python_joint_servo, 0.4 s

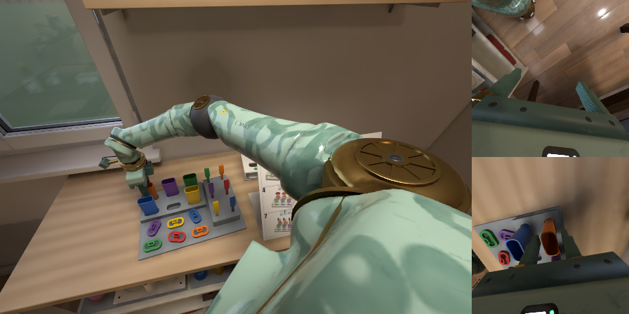R joints 88 21 -113 51 -101 78 -45, 597 -219 882, 0 0 -100, 80 -60 0, 42. L joints 10 71 -38 105 83 -78 51, 323 430 799, 0 0 -100, 0 100 0, 110. Torso joints 374. Base. Head -54 43. Camera 102 -67 1416, 43 -60 -68, -81 -58 0
right.servo_j([1.531, 0.360, -1.964, 0.895, -1.769, 1.354, -0.792])
right.gripper.move(0.042)
left.servo_j([0.172, 1.241, -0.656, 1.835, 1.443, -1.356, 0.885])
left.gripper.move(0.110)
torso.move(0.374)
base.move(0.000, 0.000, 0.000)
head.move(-0.946, 0.746)

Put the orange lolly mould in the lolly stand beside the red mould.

right.servo_j([1.533, 0.360, -1.964, 0.894, -1.768, 1.357, -0.793])
right.gripper.move(0.000)
head.move(-0.945, 0.746)
